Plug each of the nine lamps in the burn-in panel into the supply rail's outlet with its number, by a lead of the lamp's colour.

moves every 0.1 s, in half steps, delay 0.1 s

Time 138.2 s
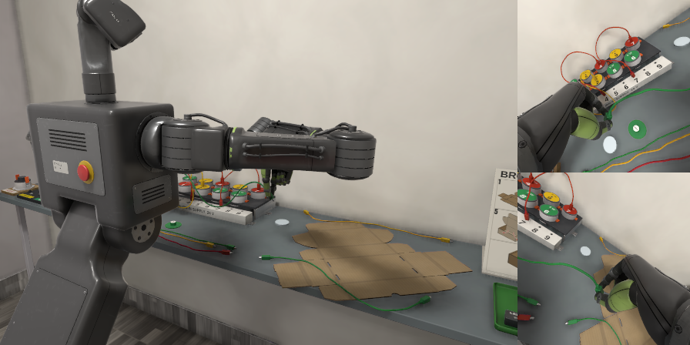C515 R508589519493600504550500587001t515536625i516558626m507545564r489543556l478542551e545543430 L419589570508600495450500413001t515463624i516441626m507455563r490457556l478459551e328560554

B500513500
B500506500
hold
hold
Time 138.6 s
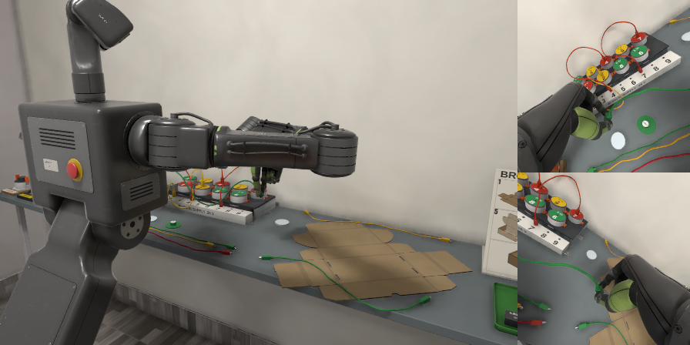C515 R503589522493600504550500587001t515536625i516558626m507545564r489543556l478542551e539543433 L414589573508600495450500413001t515463624i516441626m507455563r490457556l478459551e323560558

hold
hold
R488500519502500504500 L512496510499494494500
R478498543506502509500 L532488525499488490500
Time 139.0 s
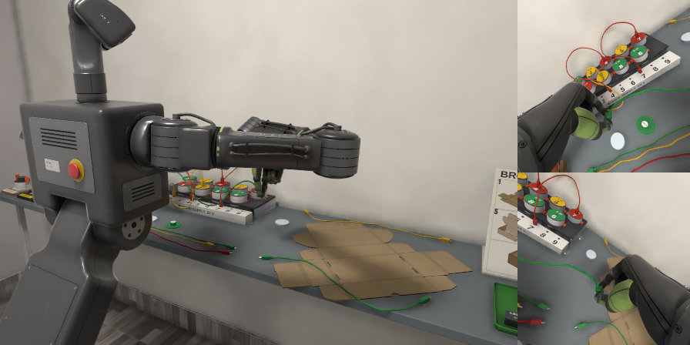C515 R503589521492600504550500587001t515536625i516558626m507545564r489543556l478542551e539543434 L414589572508600495450500413001t515463624i516441626m507455563r490457556l478459551e322560557

R472496567509504513500 L552480542499482483500
R466494585511504516500 L566476553499476478500
R459492592513504517500 L572474555498474477500i501509497
R457492591513504517500t500510497i501491497 L573472553498474477500
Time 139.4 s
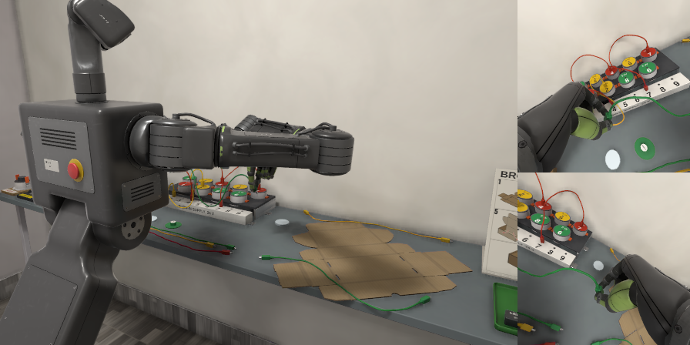C515 R497588536483598510552500586001t515536625i516558626m507545564r489543556l478542551e539545447 L425584581520598496462504408001t515463624i516441626m507455563r490457556l478459551e332563562

R458492589513504517500t501511496i502489497e483502577 L570476554499474476500t501491497i502511496
R460494590514504518500t501513496i502487496m500500499 L567482551499474476500t501489496i502512495
R460504590514506518500t502514495i503485495r500500499 L562498548499474476500t501487496i503514495e557508510
R461518589513506520500t502515495i503483494 L557514545500474477500t501485495i502514495
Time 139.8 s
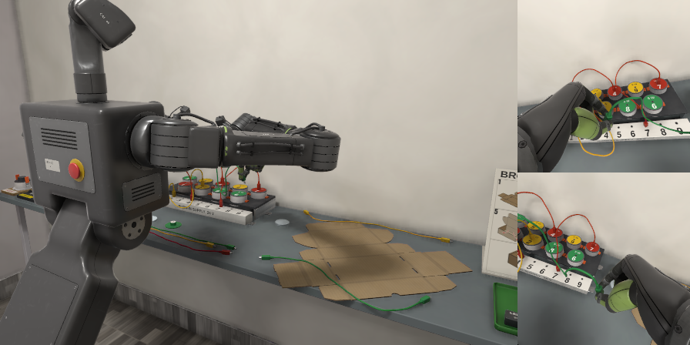C515 R487586557470593520554500584000t515537624i516558626m507545564r489543556l478542551e535548464 L442579594537593499482506402000t515464624i516442625m507455563r490457556l478459551e348567566

R465540582515504521500t502517494i503482493 L549536542500474477500t502483494i503516494m500500499
R472562572515504521500 L540558537498474477500
R480582558514506518500 L533576535498474477500
R486592545514506518500e472562515 L527586529500474477500
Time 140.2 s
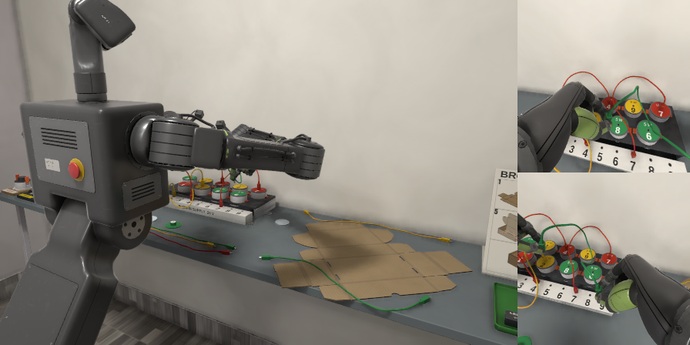C515 R478594576457585529557501582000t514537624i516558626m507545563r490543556l478542551e528557476 L454585604552585507503506400000t514463624i517442625m507455563r490457556l478459551e357573565

R490592531513506517500e474556507 L521586523499476478500
R492582524510504514500 L515578517500480481500
R496564514508502510500 L510560511500484486500
R499546506507502507500 L504542505499490490500
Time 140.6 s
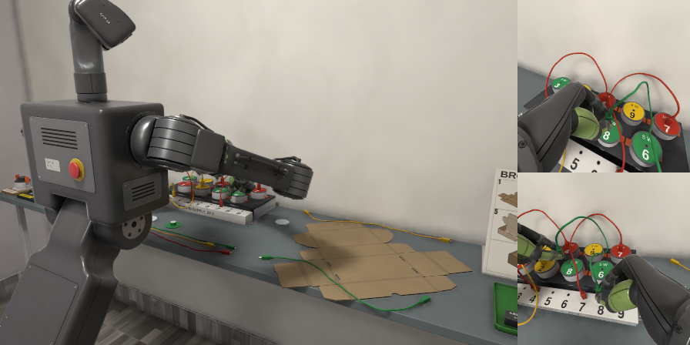C515 R475612585447576538559501580000t514537624i516558626m507545563r490543556l478542551e521571478 L460602611563576516522502402000t514463624i517442625m507455562r490457556l478459551e362585559

R500524500t502515495i502485495 L500522500500494496500t502489497i500511496
Rt502510497i502490497 L499508497t502493498i500507498
Rt502508497i502492497 Lm499500501
Li501507498
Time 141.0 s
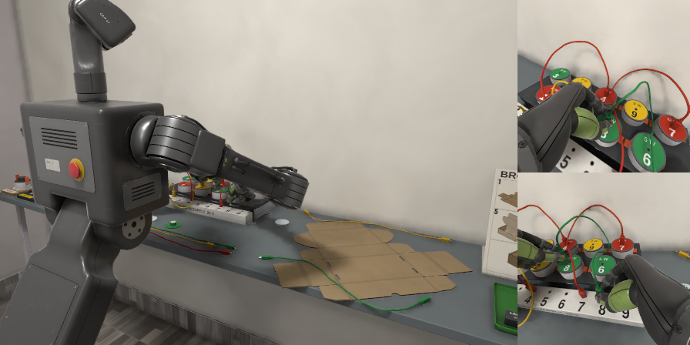C515 R474618586445573540560501580000t514536624i516558626m507545563r490543556l478542551e519575477 L461608612566573519527501404000t514464624i516442625m507455562r490457556l478459551e363588556

Ri501491497m500500501
Rt501508498r500500501
R501502498
L501500498
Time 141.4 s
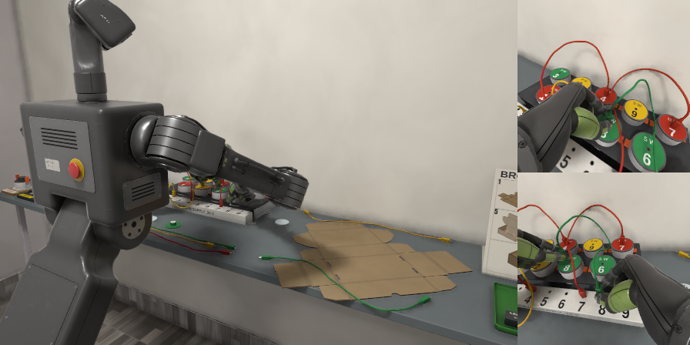C515 R474618586445573540560501580000t515536624i516558626m507545563r490543556l478542551e519576477 L461608612565573519527501404001t515464624i516441625m506455563r490457556l478459551e363588556

hold
L499500497
hold
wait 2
R502506497504500500500 L502506497503500492500
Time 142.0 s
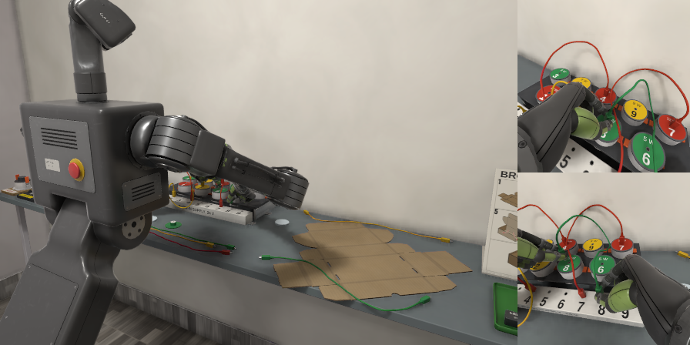C515 R474618586445573540560501580001t515536624i516558626m507545564r490543557l478542551e519575477 L461608611565573519527501404001t515464624i516441625m506455563r490457556l478459551e363588556

R506514494508500498500 L503512495506500487500e490506496
R504516493 L501512494
R501512498 L500510496
R500512500 L499512497
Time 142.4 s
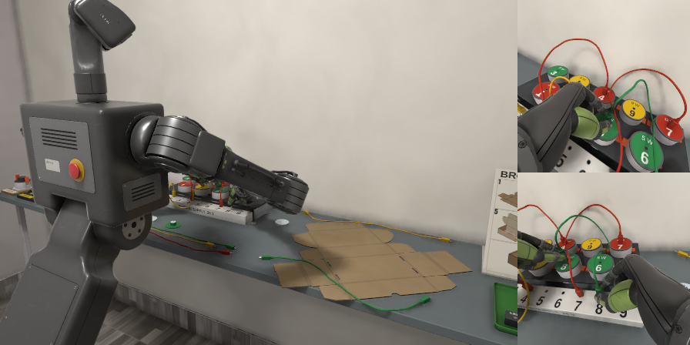C515 R475620585446572543560498580001t515536624i516558626m507545564r490543557l478542551e519578475 L461609611569569521527502404001t515464624i516441625m506455563r490457556l478459551e361590555

R498512499 L498512499
R499508497 L498508499
Lt500491497i501510496
Rt501510497i502489497 L500506500t500490497i502511496
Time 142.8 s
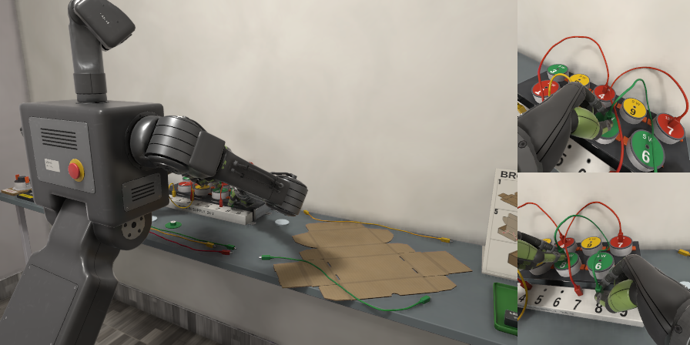C515 R475621586446572543560497580001t515536624i516558626m507545564r490543557l478542551e518579475 L461611611570569521527502404001t516464624i516441625m506455563r490457556l478459551e361590555

Rt501512496i502488496r500500499 Lt500488496i502513495
Rt501514495i502486495m500500499 L500504500500500500500t500486495i502514495
Rt501515495i502485494 Lt500484494i502515494
Rt501516495i502484494 L498506499i503516494
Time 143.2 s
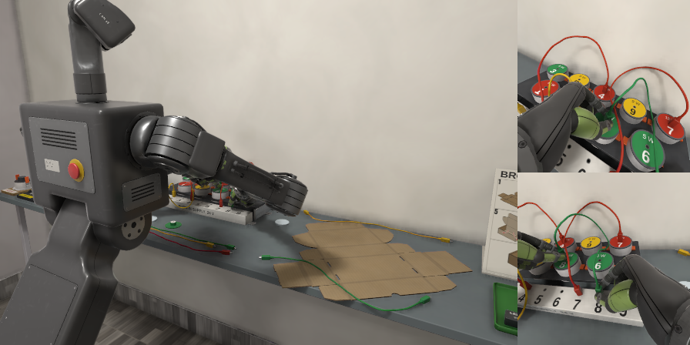C515 R475622586446572543560497580000t515536624i516558626m507545563r490543556l478542551e518579475 L462611611570569521527502404000t516464624i516442625m506455563r490457556l478459551e361590555

Rt501517494i503482493 Lm500500499
hold
hold
hold
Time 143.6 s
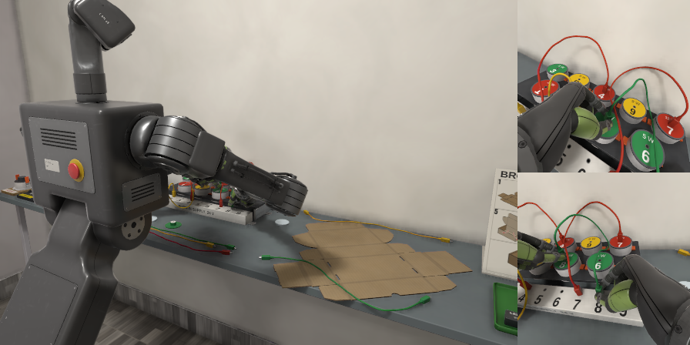C515 R475622586446572543560497580000t515536624i516558626m507545563r490543556l478542551e518579475 L462611611570568521527502404000t516463624i517442625m506455563r490457556l478459551e361590555

R498506499499498497500t502521492i504480492 L500506500503502502500t501481493i503519492
R498508499500496496500t503526489i505474488 L500510500507504504500t501476490i504525489
R498516499503492495500t503527488i504473487 L498516499508508505500t502475489i504526488
R498522499506490494500i501472486 L497524501510510504500
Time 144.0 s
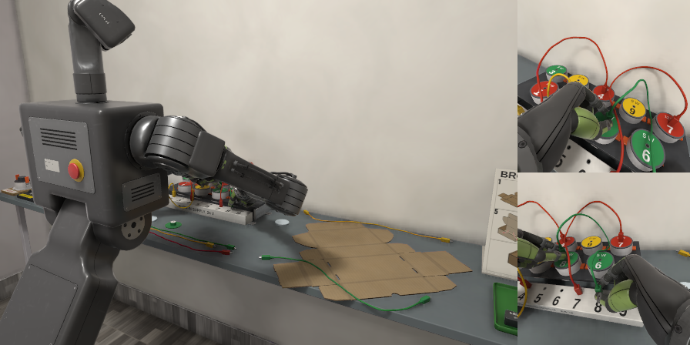C515 R475622585446573542559497581000t515537624i520557626m507545563r490543556l478542551e518579475 L462611611569569522525505403000t516463624i518442625m506455562r490457556l478459551e361591554

R499530497505490492500 L497532501510510504500t502474489
R499536497505490492500 L498538499508510505500t501475489
R498534499
R501530498 Lt501474488i505525488
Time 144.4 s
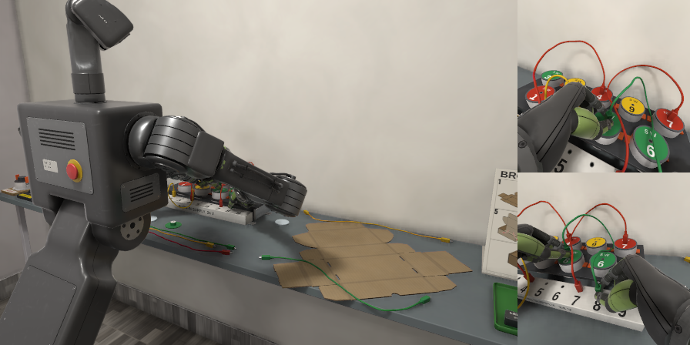C515 R475623585446572543552488585000t516538624i517558626m507545563r490543556l478542551e518579475 L462613611570568522518513403000t517463624i516442625m506455562r490457556l478459551e359591554

R501518498491508504500 L500514500490492501500
R500508500484514507500e504484509 L501502498484486499500
R497504501489510507500 L501502498487490499500
hold
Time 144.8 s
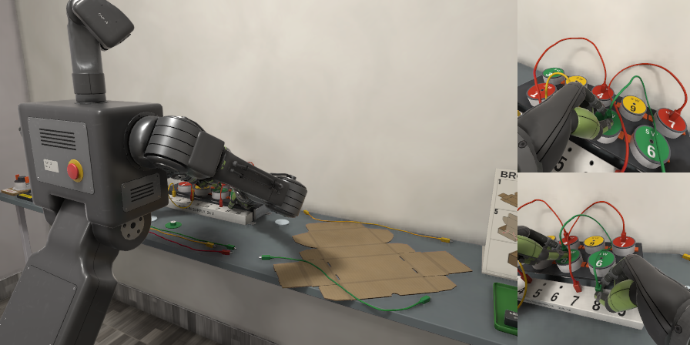C515 R475623585446573542556494583000t516537624i517558626m507545563r490543556l478542551e518579475 L462613611569569522522508403000t517462624i516442625m506455562r490457556l478459551e360591554

R498504496498502499500
hold
L498504499
R498504499t503520492i503478491
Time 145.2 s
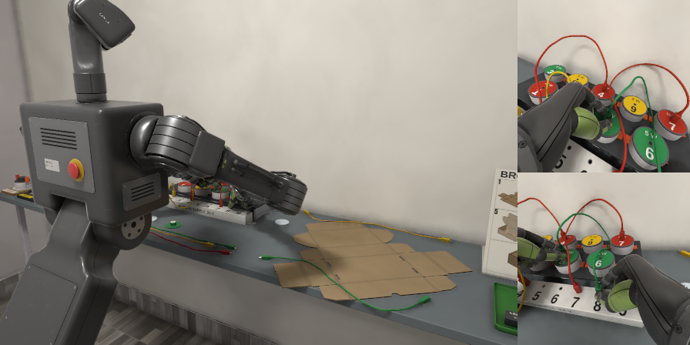C515 R475623586446573542558496582000t515537624i517558626m507545563r490543556l478542551e518579476 L462613611569569521524506403000t516462624i516442625m506455562r490457556l478459551e361591554

R498502499t501507498i501492498
R497500501500500500500t500499500i500501500
R496498502t500497500i501503500
R495496504t500495500i500504500
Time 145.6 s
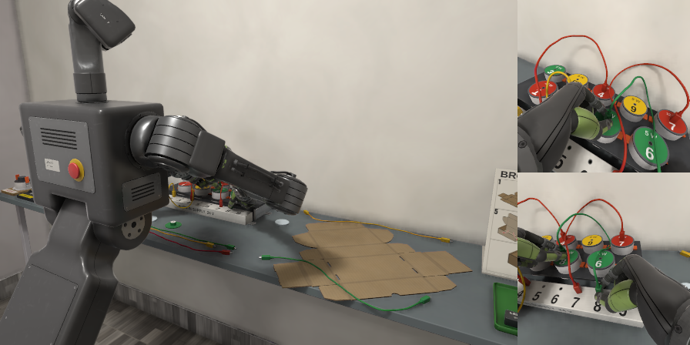C515 R475623586446573542558496582001t515536624i516559626m507545563r490543556l478542551e518578476 L462613611569569521524506403000t516462624i516442625m506455562r490457556l478459551e361591554

R495488504499500502500t500494500i499506499m500499505r500498503l501498502
R497480501496500502500t500495500i499504499m500499504r500499503l500499503
R498480499496500502500t500497500i499502499m499499505r500498507l501498506
R498484499496500502500i499500500r500500504l500499503
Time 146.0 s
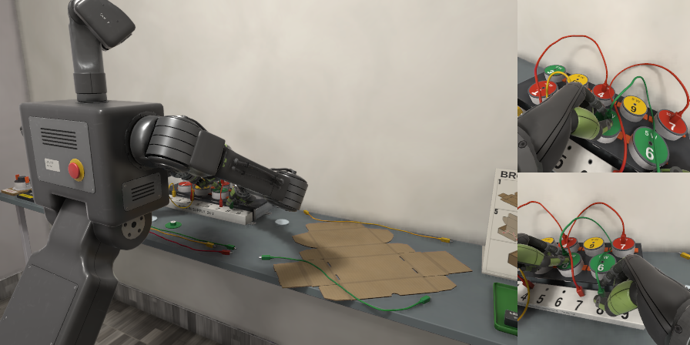C515 R475620586445573540558498582009t515530624i516565625m507544566r490542559l478541553e519577477 L462613611569569521524506403000t516462624i516442625m506455562r490457556l478459551e361591554

Rm500498504l501498503
R501498498m500498504r500500502l501499503
Ri500499500 Lt503475489
Rm500500502r500500502
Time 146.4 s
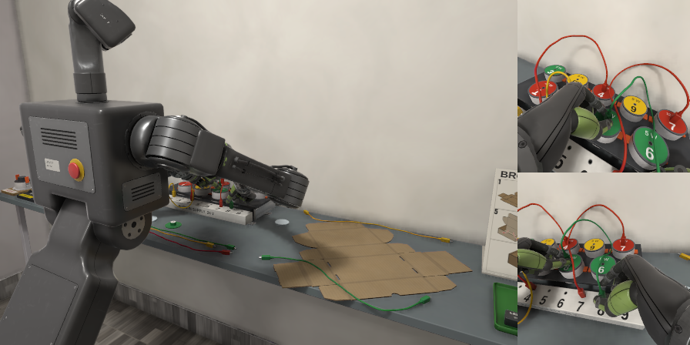C515 R475618586445574539558500582008t515529624i515565626m507542571r490541563l479539558e520575477 L462613611569569521524506403000t516462624i516442625m506455562r490457556l478459551e361591554

R498502499t500504500i501494500m500502503r500499502l500500501
Rr500499502
R500504500t500504500i500494500
Rt500504500i500494500
Rt500504500i501494500
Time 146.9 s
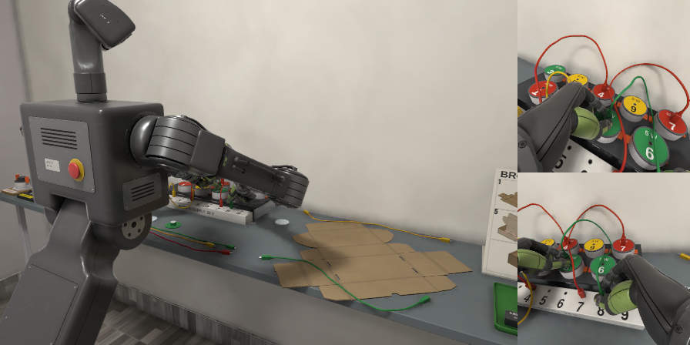C515 R475618586445574539558500582003t515533624i516559626m507543574r490540566l479539559e519575477 L462613611569569521524506403000t516462624i516442625m506455562r490457556l478459551e361591554

Rt500504500i501494500
Rt500504500
Rt500501500i500497499
Rt500507498i501490497m500500499r500500499
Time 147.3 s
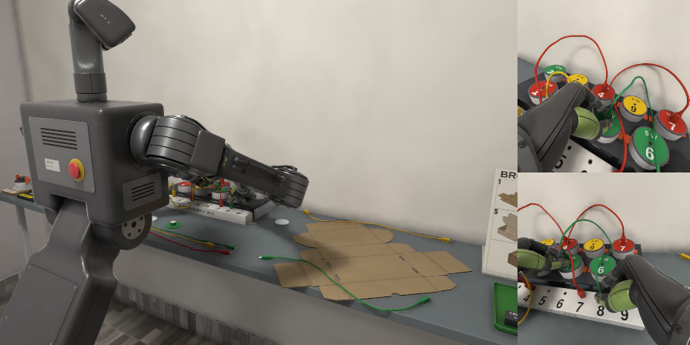C515 R475618587445574539558500582000t515536625i516555627m507543574r490540566l479539559e519575477 L462613611569569521524506403000t516462624i516442625m506455562r490457556l478459551e361591554

Rt501514495i503483494m500500497r500500497l501501498
Rt502520493i504480492
Rm500500497r500500497l501501497
Rm500500497r500500497
Rm500500497l500500498
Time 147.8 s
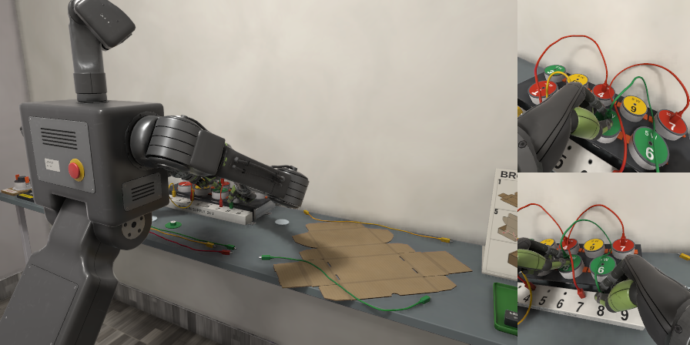C515 R475618587445574539558500582000t515536625i517551626m507543571r490540563l479540557e519575477 L462613611569569521524506403000t516462624i516442625m506455562r490457556l478459551e361591554

Rm500500497r500500497l500500498
R501502498
R502504497501498498500m500500497r500501497l500501498
R503510495505494496500
R503518495508490495500m500500497r500501497l500501498 Lt504475489
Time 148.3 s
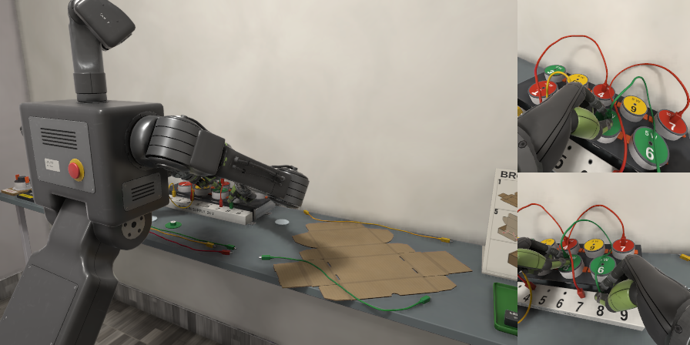C515 R475618586445574539557498582000t515536625i517551626m507544566r490541559l479540554e520575477 L462613611569569521524506403000t516462624i516442625m506455562r490457556l478459551e361591554

R503524495508490495500
R503528495506490494500
Rm500501498r500501499l500501499
hold
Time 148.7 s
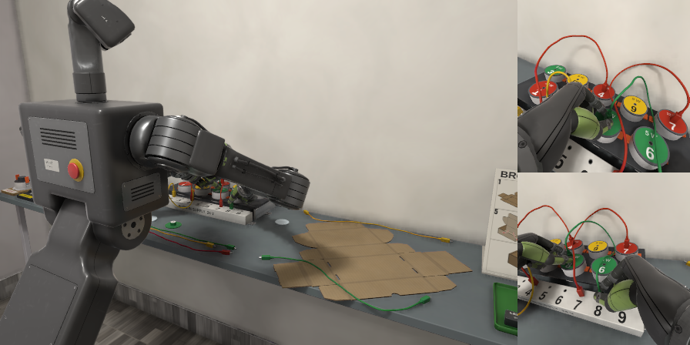C515 R475619586444572540550491586000t517536625i517551626m507544564r490541557l478541552e520575476 L461613611569569521524506403000t517462624i516442625m506455562r490457556l478459551e361591554

R501524494
hold
R501524494498500496500t500522492i504479491m500501500r499501499
R501526494t500523491i504478490
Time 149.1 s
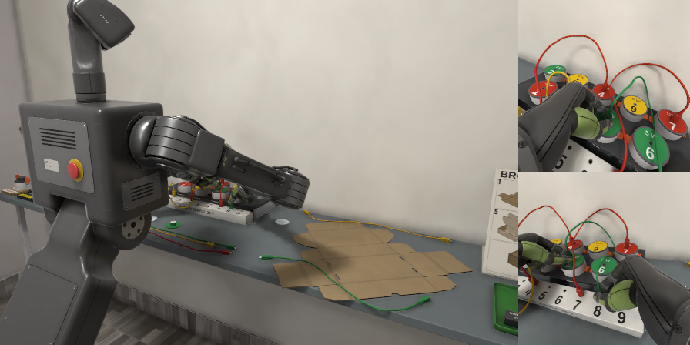C515 R476620586444572540550491586000t518536625i517551626m507545562r490542556l478542551e520575476 L461613611569569521524506403000t517462624i516442625m506455562r490457556l478459551e361591554

R503528495499498497500
R503534495501494494500
R504540493503492492500t499523491
R507546493503492492500
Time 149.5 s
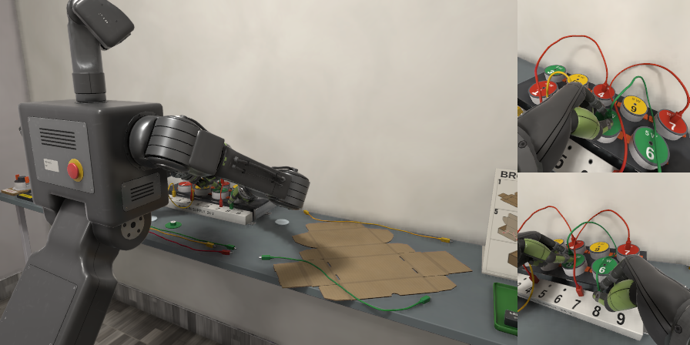C515 R476620587444572540546487588000t520537625i517552626m507545563r490543556l478542551e520575476 L461613611569569521524506403000t517462624i516442625m506455562r490457556l478459551e361591554

R508550491503492492500
R508552491500496493500
hold
R505550492
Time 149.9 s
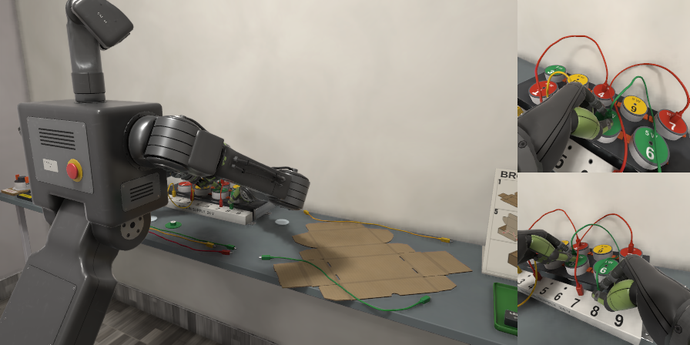C515 R476620586443571542541481589000t522537624i518552626m507545563r490543556l478542551e520575475 L461613611569569521524506403000t517462624i516442625m506455562r490457556l478459551e361591554

R505548492490504496500
R504538493486510500500
R500526496481516504500e499496506
R498514496479520508500e499492509
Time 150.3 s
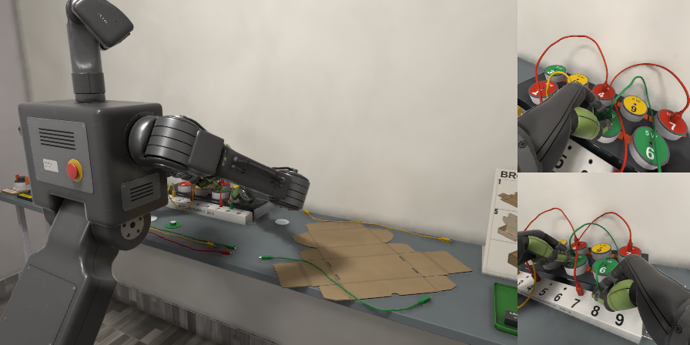C515 R476620586444572541545485588000t521537624i518552626m507545563r490543556l478542551e520576475 L461613611569569521524506403000t517462624i516442625m506455562r490457556l478459551e361591554

R498504496481520507500
R498504496488512504500
hold
hold
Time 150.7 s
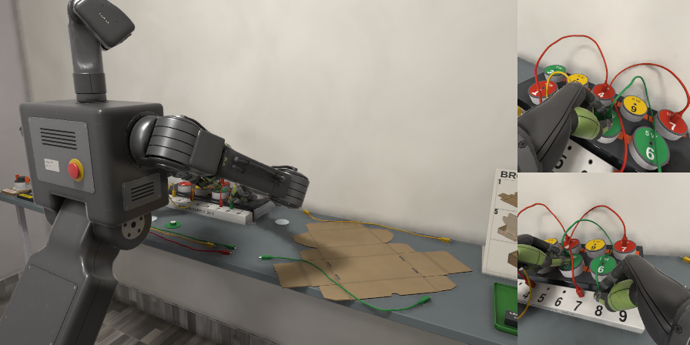C515 R475619586445573539554496584000t518537625i517552626m507545563r490543556l478542551e520575477 L461613611569569521524506403000t517462624i516442625m506455562r490457556l478459551e361591554

R499502497 L501502498t503480492i504519492
R498498499500500500500t499515494i502485493m500499503r500499502l500499501 L501500498t501493498i501507498
Rt498503498i499500498m500498507r500498507l501499502 L501500498501500498500t500501500i499499500
R501498498t498494500i498511500m500499507r500498506l501498507 L501498498t499503500i497497500
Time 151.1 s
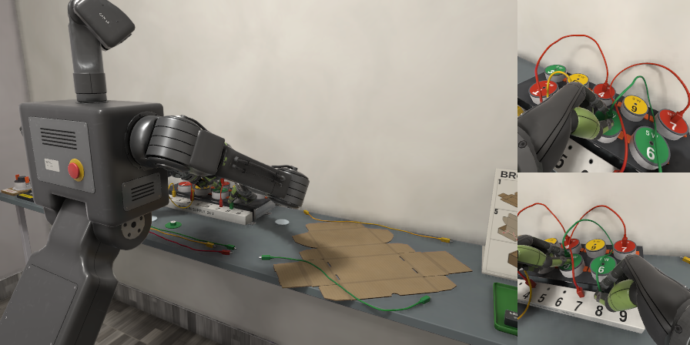C515 R475619587445573539554496584000t516537624i516552626m507545564r490542557l478541552e520575477 L461613611569569521524506403000t518463624i518441625m506455562r490457556l478459551e361591554

R506490494t499492500i499512500m500499508 L493490496t500504500i499496500
R512480489t499492501i499512500r500500502l500499505 L484478492501500503500
R511466483496500495500t500496500i500505500r500500502l500499503 L479460484500502507500t500504500m500500501e483474520
R511454479491502487500t500499500i499501500m500500502l500500501 L478442479500504514500t499503500i499499500m500500502r500501504l500501504e486464526
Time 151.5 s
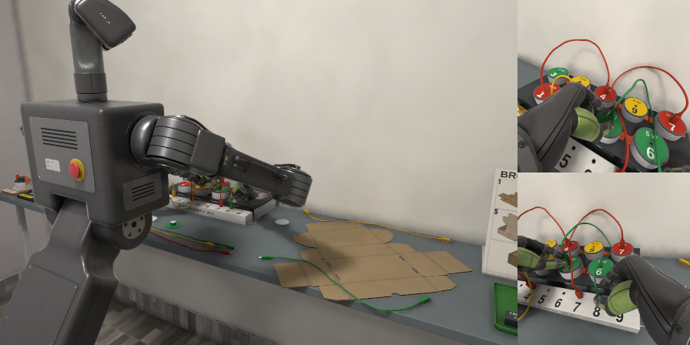C515 R477616585445574539555496584009t515529625i515565625m507543573r490541563l478539558e521573476 L459610610568570521523506403006t517467624i516437625m506455562r490457556l478459551e359591554

R507442474488500481500t500501500r500500502l501500501 L476428471504506524500m500501507l500501503e494454532
R502438471483500478500i500499500r500500502 L473420464504510531500t498501500m500503507r500503504l501502506
R500442469483500475500i500499500 L464434468503512533500m500501507r500501505
R496448469483498475500 L451454472502510534500m500499504r500501505l501501504
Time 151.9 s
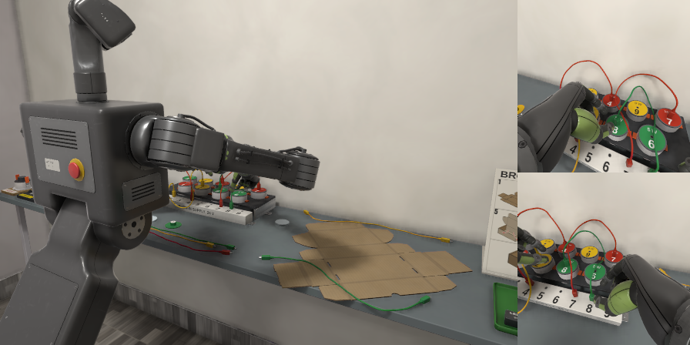C515 R479603579457585532555496583009t515530625i515565626m507543574r490540565l479539560e526563476 L453594603556581519516513402008t516470624i515436625m506457569r490460561l479460556e356582560

R491460466483498475500e504438519 L437478477504510535500m500499504r500499503l500500502
R486474463483500475500e497448524 L426496482505512534500m500500502r500500502l500500502
R483488459483500475500e493462522 L417512486505512534500m500500502
R481498455483500475500 L412520490505512534500m500500502r500500501
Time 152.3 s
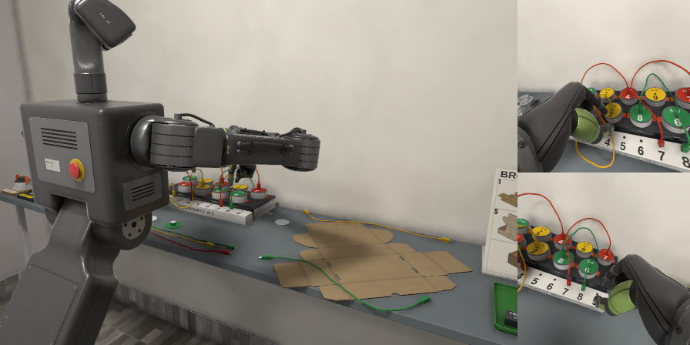C515 R478596571475595520554496584009t515530625i515564626m507543574r490540565l479539560e527552479 L437591599534592519503519402008t515470624i515436625m506457573r490460565l479461559e349575563

R479510451483500475500 L409528490502510534500
R474518448483498475500 L410528489502510534500m500500501e434466489
R475526446481498474500 L409530488505512534500
R473528445484500473500 L409530488505512534500
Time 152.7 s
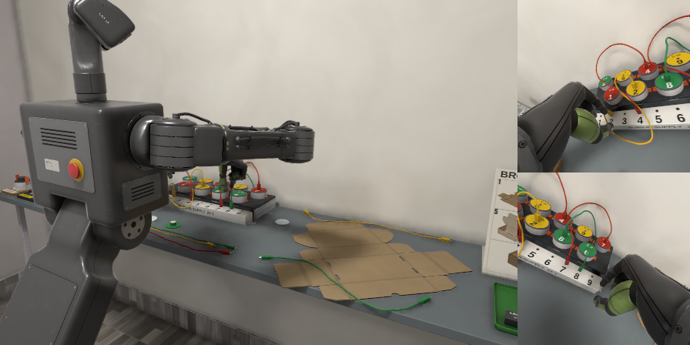C515 R474598560494600508553496585009t515530625i515564626m507543574r490540565l479539560e524548484 L416596597511597519490521403008t515470624i515437625m506457574r490460566l479461560e334569560

R471530444484500473500 L409530488504510535500
R471530444483500475500e468488539 L410528489504510535500
R474530444483500475500 L410530489505510534500
R474530444483500475500 L410530489505510534500
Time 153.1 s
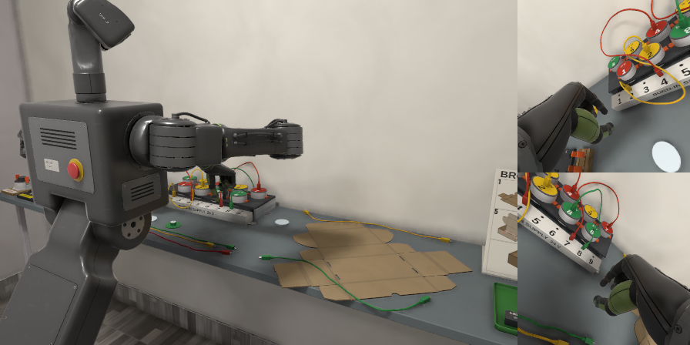C515 R469604548514599496552496585009t515530625i515564626m507543574r490540565l479539560e518548491 L395603595487596523476519405008t515470624i515437625m506457574r490460566l479461560e320562554

R472532443480500476500e452486546 L409532488505510534500
R473532445481500474500e446480549 L409532488505512534500
R475534449483500475500e442480547 L411532487504512535500
R478538453483500475500e435476547 L413532488504510535500
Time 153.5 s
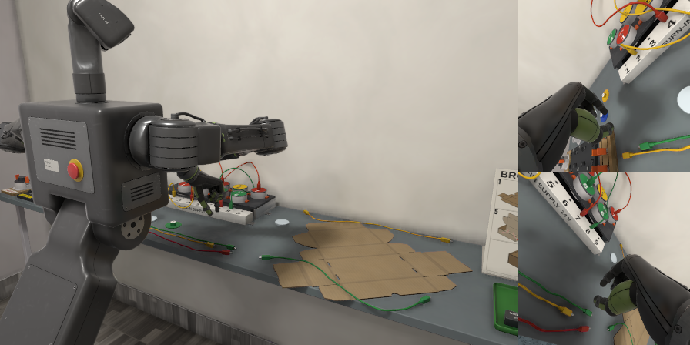C515 R463610535533593483551497586009t515530625i515564626m507543574r490540565l479539560e508547501 L374609593465589529463515408008t515470624i515437625m506457574r490460566l479461560e308555546

R481542459483502475500e434496541 L418538488505510534500
R485548467483502475500 L426546489503510533500
R491552480485500479500 L451554491504510531500
R495552492488500481500 L475560494505508527500
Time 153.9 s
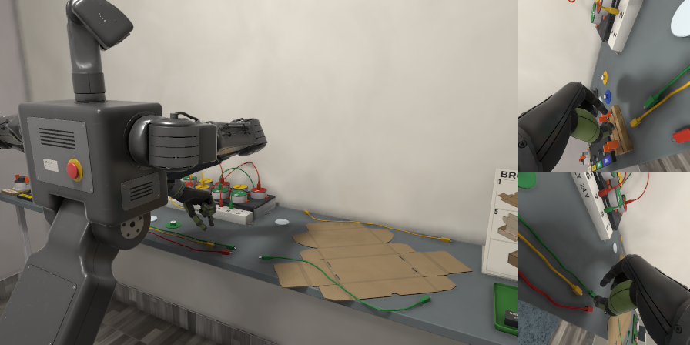C515 R460619527550582472552498586009t515530625i515564626m507543574r490540565l479539560e494548509 L355618591446577534453507412008t515470624i515437625m506457574r490460566l479461560e302549541

R497542498491500485500 L492554497502506520500
R498530499492498490500 L499540497500504514500
R499516497 L500520496
R499506497500500500500
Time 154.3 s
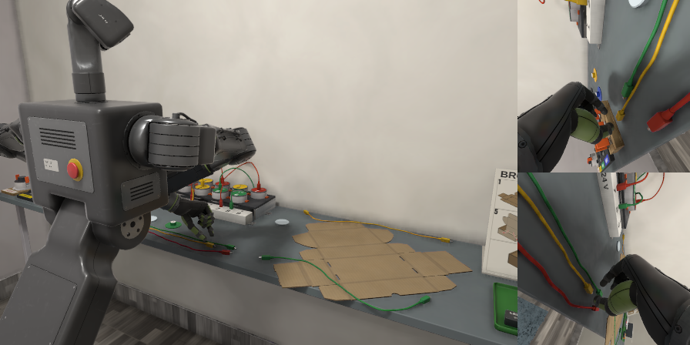C515 R460627527558574467551498586009t515530625i515564626m507543574r490540565l479539560e486555512 L353628591438569538449501414008t515470624i515437625m506457574r490460566l479461560e305557542

L501500498502500501500
L501502498
R501502498 L501502498
hold
